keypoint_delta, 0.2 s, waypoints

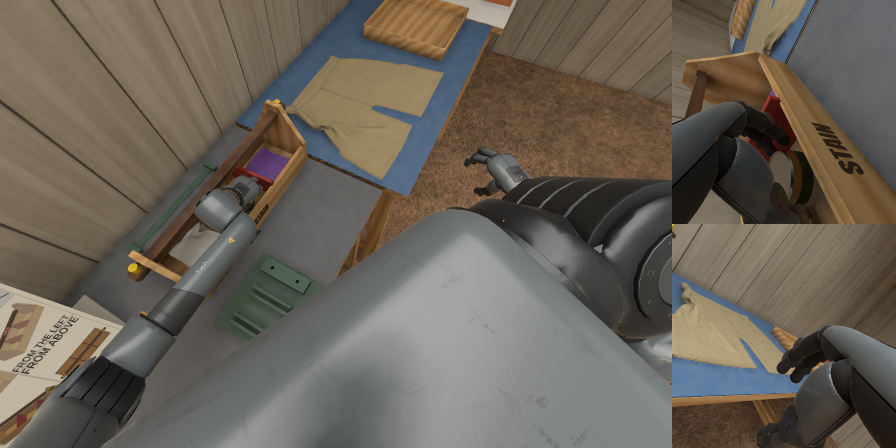R 368 590 427, -13 87 47, -26 -48 84, 59, tips 16 9 124, 27 84 125, 6 85 125, -13 40 66. L -264 682 404, -39 90 21, -46 1 -89, 71, tips 16 -3 124, 28 -90 125, 6 -90 125, -13 -40 67. Base. Head -36 64. Camera 757, 0 90 44, 100 0 0

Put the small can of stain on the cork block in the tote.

R500500500501502496499498503t500500500i500499500m500500500r500500499 L511469495498500495502500503t500500500i500500500m500500500r500500500 B500500500
